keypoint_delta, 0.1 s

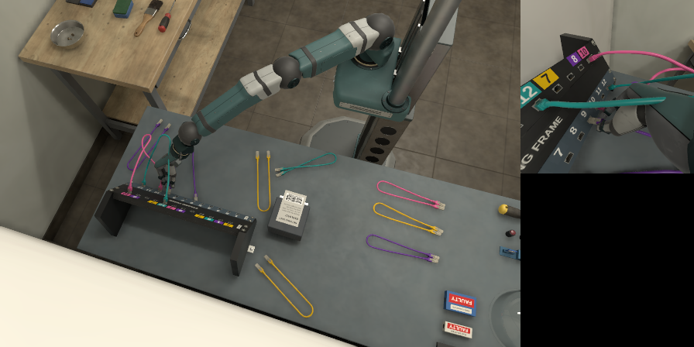R -384 1177 446, 1 82 -58, -94 20 27, 0, tips 14 37 126, 20 59 127, 7 45 62. Base. Camera 2090, -5 93 38, 100 5 0

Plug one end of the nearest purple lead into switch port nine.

R513501513484490487484489488t503521493i500479492m500500500 B500500500
